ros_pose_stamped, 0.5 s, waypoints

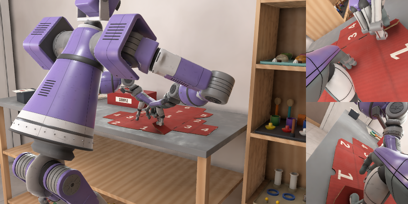R 397 -49 33, 5 23 -97, 23 94 24, 29, tips 16 17 107, 16 77 108, 6 44 75, -10 40 66. L 485 42 15, 2 -3 -100, -32 95 -4, 96, tips 15 14 122, 21 -106 124, 4 -107 125, -13 -107 122. Base. Camera -741 -844 433, 80 56 -21, 58 -82 1
right_pose: {position: {x: 0.3969, y: -0.0486, z: 0.0333}, orientation: {x: 0.117, y: 0.986, z: 0.120, w: 0.010}}
right_gripper: {position: 0.0289}
right_thumb: {thumb_x: 0.0160, thumb_y: 0.0165, thumb_z: 0.1067}
right_index: {index_x: 0.0161, index_y: 0.0773, index_z: 0.1075}
right_middle: {middle_x: 0.0061, middle_y: 0.0435, middle_z: 0.0746}
right_ring: {ring_x: -0.0101, ring_y: 0.0397, ring_z: 0.0661}
left_pose: {position: {x: 0.4853, y: 0.0415, z: 0.0146}, orientation: {x: -0.164, y: 0.986, z: -0.019, w: 0.009}}
left_gripper: {position: 0.0960}
left_thumb: {thumb_x: 0.0148, thumb_y: 0.0137, thumb_z: 0.1223}
left_index: {index_x: 0.0211, index_y: -0.1057, index_z: 0.1242}
left_middle: {middle_x: 0.0039, middle_y: -0.1066, middle_z: 0.1255}
left_ring: {ring_x: -0.0125, ring_y: -0.1068, ring_z: 0.1216}
base: {forward: 0.0000, left: 0.0000, turn_left: 0.000}

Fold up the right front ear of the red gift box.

right_pose: {position: {x: 0.3960, y: -0.0370, z: 0.0093}, orientation: {x: 0.110, y: 0.988, z: 0.112, w: 0.009}}
right_gripper: {position: 0.0280}
right_thumb: {thumb_x: 0.0167, thumb_y: 0.0170, thumb_z: 0.1066}
right_index: {index_x: 0.0160, index_y: 0.0773, index_z: 0.1079}
right_middle: {middle_x: 0.0062, middle_y: 0.0435, middle_z: 0.0748}
right_ring: {ring_x: -0.0101, ring_y: 0.0396, ring_z: 0.0661}
left_pose: {position: {x: 0.4837, y: 0.0428, z: -0.0015}, orientation: {x: -0.165, y: 0.986, z: -0.021, w: 0.004}}
left_gripper: {position: 0.0898}
left_thumb: {thumb_x: 0.0156, thumb_y: 0.0078, thumb_z: 0.1231}
left_middle: {middle_x: 0.0031, middle_y: -0.1078, middle_z: 0.1259}
base: {forward: 0.0000, left: -0.0001, turn_left: 0.000}
